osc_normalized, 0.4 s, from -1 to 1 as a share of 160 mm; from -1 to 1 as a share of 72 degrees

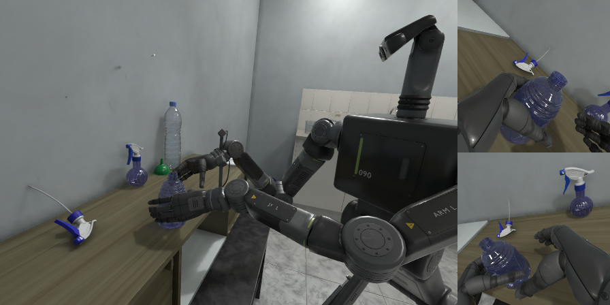R 507 -374 101, 59 60 -55, 71 -70 0, 96, tips 15 -13 123, 21 106 124, 4 106 126, -12 107 122, -27 102 104. L 570 -317 72, 24 -90 -38, -97 -26 0, 96, tips 15 12 123, 21 -106 124, 4 -106 125, -13 -107 122, -28 -104 102. Camera 711 301 385, -46 -86 -24, -89 45 7

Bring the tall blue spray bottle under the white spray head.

[0.000, 0.001, 0.000, 0.000, 0.000, 0.000, -1.00, 0.000, 0.000, 0.000, -0.006, -0.001, -0.002, 0.000, -0.096, -0.013, 0.003, -0.066, 0.002, 0.000, -0.012, 0.009, -0.005, -0.002, 0.003, 0.000, 0.000, 0.000, -1.00, 0.000, 0.000, 0.000, 0.000, 0.000, 0.000, 0.000, 0.000, 0.000, 0.000, 0.000, 0.000, 0.000, 0.000, 0.000]
